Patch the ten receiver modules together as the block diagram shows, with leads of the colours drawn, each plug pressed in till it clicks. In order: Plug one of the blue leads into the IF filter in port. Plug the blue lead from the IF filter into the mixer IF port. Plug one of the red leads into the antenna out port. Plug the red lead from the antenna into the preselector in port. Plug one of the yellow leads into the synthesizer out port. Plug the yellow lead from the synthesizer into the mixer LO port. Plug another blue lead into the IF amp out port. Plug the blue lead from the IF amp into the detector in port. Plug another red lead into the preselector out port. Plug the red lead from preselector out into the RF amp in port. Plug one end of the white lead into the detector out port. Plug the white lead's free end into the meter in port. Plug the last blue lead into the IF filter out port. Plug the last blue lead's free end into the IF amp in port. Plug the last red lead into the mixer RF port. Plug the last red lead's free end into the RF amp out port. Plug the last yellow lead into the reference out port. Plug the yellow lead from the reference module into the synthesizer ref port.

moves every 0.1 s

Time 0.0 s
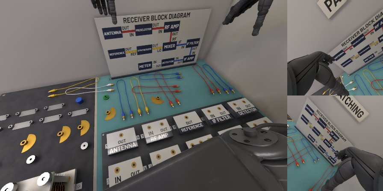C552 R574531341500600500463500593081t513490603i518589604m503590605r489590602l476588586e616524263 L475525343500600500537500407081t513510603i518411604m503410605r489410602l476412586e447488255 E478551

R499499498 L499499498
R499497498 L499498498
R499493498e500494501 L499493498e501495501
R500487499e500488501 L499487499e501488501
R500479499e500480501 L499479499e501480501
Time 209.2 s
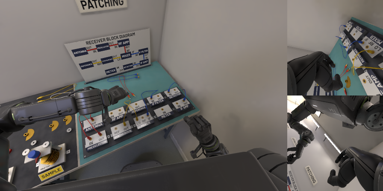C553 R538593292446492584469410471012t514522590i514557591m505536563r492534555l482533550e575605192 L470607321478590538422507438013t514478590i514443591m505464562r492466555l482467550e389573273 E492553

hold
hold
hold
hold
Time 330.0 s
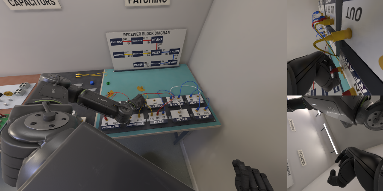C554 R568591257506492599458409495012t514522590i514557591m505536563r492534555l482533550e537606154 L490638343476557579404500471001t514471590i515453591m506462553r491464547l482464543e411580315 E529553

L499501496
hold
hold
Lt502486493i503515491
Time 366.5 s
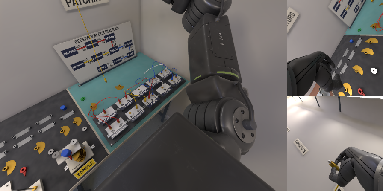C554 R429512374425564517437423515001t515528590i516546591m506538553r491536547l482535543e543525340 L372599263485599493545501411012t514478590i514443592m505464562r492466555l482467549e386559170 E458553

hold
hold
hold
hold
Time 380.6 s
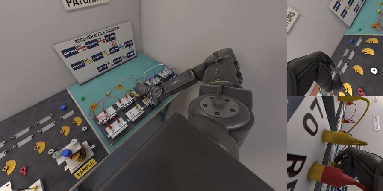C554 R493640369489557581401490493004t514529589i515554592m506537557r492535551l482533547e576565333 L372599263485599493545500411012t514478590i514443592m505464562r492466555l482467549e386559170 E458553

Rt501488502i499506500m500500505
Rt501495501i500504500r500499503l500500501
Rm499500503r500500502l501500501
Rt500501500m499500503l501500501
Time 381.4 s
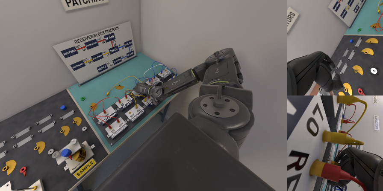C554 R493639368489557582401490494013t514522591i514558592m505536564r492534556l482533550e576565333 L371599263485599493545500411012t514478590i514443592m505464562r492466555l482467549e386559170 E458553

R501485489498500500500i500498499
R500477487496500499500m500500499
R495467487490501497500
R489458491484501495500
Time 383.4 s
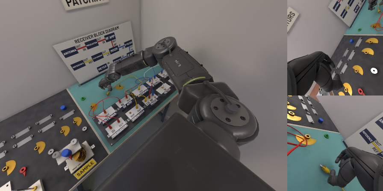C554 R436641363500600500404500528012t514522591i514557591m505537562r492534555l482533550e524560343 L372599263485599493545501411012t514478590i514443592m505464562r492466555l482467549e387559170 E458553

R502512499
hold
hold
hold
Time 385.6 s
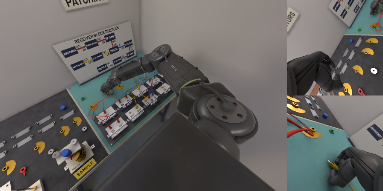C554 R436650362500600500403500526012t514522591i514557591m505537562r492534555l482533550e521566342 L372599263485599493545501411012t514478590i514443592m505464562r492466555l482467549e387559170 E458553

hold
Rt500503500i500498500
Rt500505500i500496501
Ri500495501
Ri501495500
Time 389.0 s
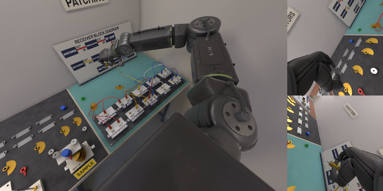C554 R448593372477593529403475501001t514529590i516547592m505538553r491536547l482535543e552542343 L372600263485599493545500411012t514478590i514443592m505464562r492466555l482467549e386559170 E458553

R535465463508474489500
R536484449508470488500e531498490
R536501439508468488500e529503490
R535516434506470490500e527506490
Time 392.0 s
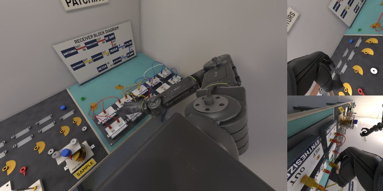C554 R476631325457557570415500448001t514529590i516547592m505538553r491536547l482535543e576570331 L371599263485599493545501411012t514478590i514443592m505464562r492466555l482467549e386558170 E458553

R497514502
R497517501500500499500
R499515499
R501510498
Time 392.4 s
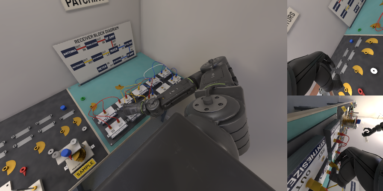C554 R475635326457557570415500448001t514529590i516547592m505538553r491536547l482535543e574573332 L371599263485599493545501411012t514478590i514443592m505464562r492466555l482467549e386558170 E458553

R502507498
R503505498
R503504499
R503503499
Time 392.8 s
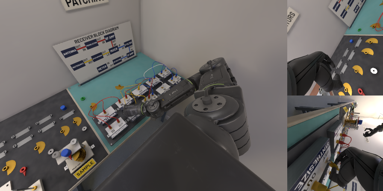C554 R475637326457558570415500448001t514529590i516547592m505538553r491536547l482535543e574574332 L371599263485599493545501411012t514478590i514443592m505464562r492466555l482467549e386558170 E458553

R503503499
R503501498
R504499497
R505499495
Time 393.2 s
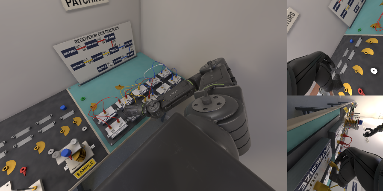C554 R476638325457558570415500448001t514529590i516547592m505538553r491536547l482535543e574574331 L371599263485599493545501411012t514478590i514443592m505464562r492466555l482467549e386558170 E458553

R506499494
R506500493
R507500493
R507501493
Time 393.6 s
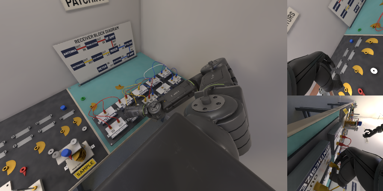C554 R477637324457558570415500448001t514529590i515547592m505538553r491536547l482535543e575574331 L372599263485599493545501411012t514478590i514443592m505464562r492466555l482467549e386558170 E458553

R507502494
hold
hold
R503502498
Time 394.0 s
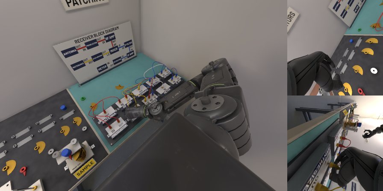C554 R478638323457557570415500448001t514529590i515547592m505538553r491536547l482535543e576574331 L371599263485599493545501411012t514478590i514443592m505464562r492466555l482467549e386558170 E458553

Rt503512494i503486490
hold
hold
hold
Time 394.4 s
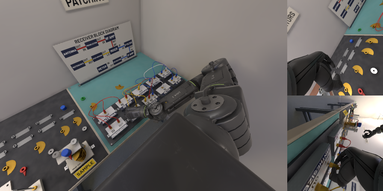C554 R478638322457557570415500448001t515529590i516547592m505538553r491536547l482535543e576574330 L372599263485599493545501411012t514478590i514443592m505464562r492466555l482467549e386558170 E458553

R503503499499500502500t504520488i505480483m500500501r500500501
R504504500498500504500t506528478i508474472
R504506501497500505500t506529478
R504508501497500504500t506529477i508472470r500500499
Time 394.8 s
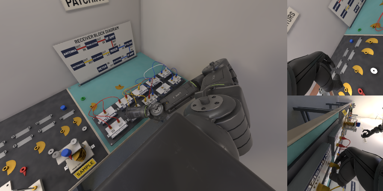C554 R479638323455557569415496448000t514530589i515548592m505538553r491536548l482535543e577574330 L371599263485599493545501411012t514478590i514443592m505464562r492466555l482467549e386558170 E458553

R504508500m500500499
R503509499t507527478
R503509499499500500500
R503509500t507526477i509469472r500501500
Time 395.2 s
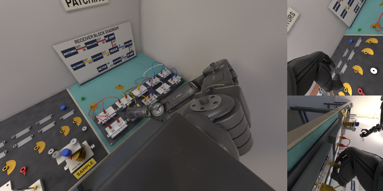C553 R479640323454557568415494448000t513533589i515551591m505538553r491536547l482535543e577574330 L371599264485599493545501411012t514478590i514443592m505464562r492466555l482467549e386559170 E458553

R503507500
R503506500
hold
hold
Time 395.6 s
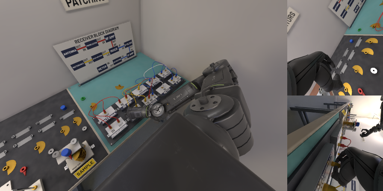C553 R479640323454557568415493448000t512534588i515552592m505538553r491536547l482535543e577575330 L371599264485599493545501411012t514478590i514443592m505464562r492466555l482467549e386559171 E458553

hold
R501501500
R499498500t508524480i508469474
R499497500t506518488i506474481m500500502r500499501l500500501
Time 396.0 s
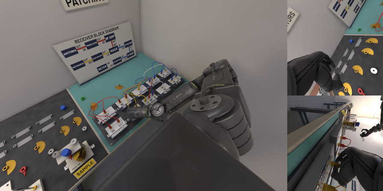C553 R479640323454558568415493448000t513534589i515552591m505538553r491536547l482535543e577574330 L371599264485599493545501411012t514478590i514443592m505464562r492466555l482467549e386558170 E458553

Rt503503497i502490494m500500505r500499503l501499504
Rt502490503i500504500m500498507r500498507l501498506
Rt501488501i499507500m500499507
Rt501488502i499507501m500500505l500499503
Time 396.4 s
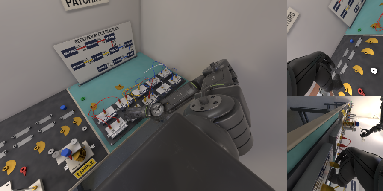C554 R479639323454557568415494448010t515524590i515556591m505536560r491534554l482533548e577574330 L371599263485599493545501411012t514478590i514443592m505464562r492466555l482467549e386558170 E458553

Rt500495500m500501504r500500502
Ri500501500l500500501
Rt500502500i500499500m500500503
R500499500m500500503
R501498499t500501500
R502495497m500501503
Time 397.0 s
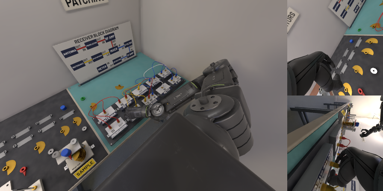C554 R479639323454557568415493448012t515522591i514557592m505536562r491534555l482533550e577574330 L371599264485599493545501411012t514478590i514443592m505464562r492466555l482467549e386558170 E458553

R504491495
R506483491498500499500
R506473491496501496500m500500499
R498464505491502492500m500500498
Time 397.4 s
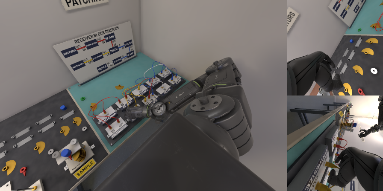C554 R480636321454558567415493448012t514522590i514557592m505537564r491534555l482533550e579571329 L371599263485599493545500411012t514478590i514443592m505464562r492466555l482467549e386558170 E458553

R488457523487504489500
R481450532481506488500e493468511
R481442528476510487500
R486436519472515489500t499495500i499504500
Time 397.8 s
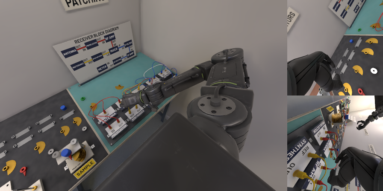C554 R476620329468575557411497455012t514522590i514557592m505537563r491534555l482533550e578562331 L371599263485599493545500411012t514478590i514443592m505464562r492466555l482467549e386559170 E458553

R493431512470520493500t499490501i499510500
R500430509471525499500t498490501i499510500
R504435509475527504500t499494500
R505445509480525506500t499497499
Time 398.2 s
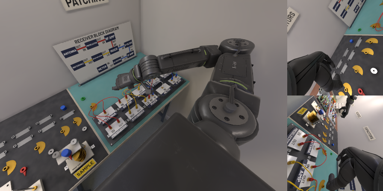C554 R475601332483591539403491477026t513513591i513566592m505537563r491534555l482533550e579554332 L372600263485599493545501411012t514478590i514443592m505464562r492466555l482467549e386558170 E458553

R504459508486520506500
R503473506491514505500t500499500
R502485503
R501494500498503501500
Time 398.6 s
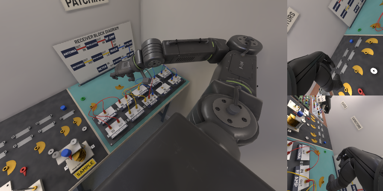C554 R476587335484595527401483501029t513511591i513568592m505537563r491534555l482533550e580552331 L371600263485599493545501411012t514478590i514443592m505464562r492466555l482467549e386558170 E458553

hold
hold
hold
hold
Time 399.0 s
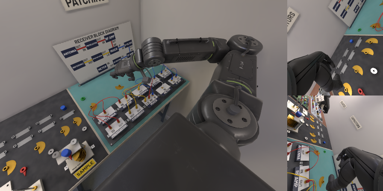C554 R476587335484595526401483502029t513511591i513568592m505537563r491534555l482533550e580552331 L371600263485599493545501411012t514478590i514443592m505464562r492466555l482467549e386558170 E458553

hold
hold
hold
hold
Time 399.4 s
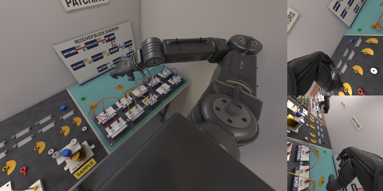C554 R476587335484595526401483502029t513511591i513568592m505537563r491534555l482533550e580552331 L371600263485599493545501411012t514478590i514443592m505464562r492466555l482467549e386558170 E458553

done
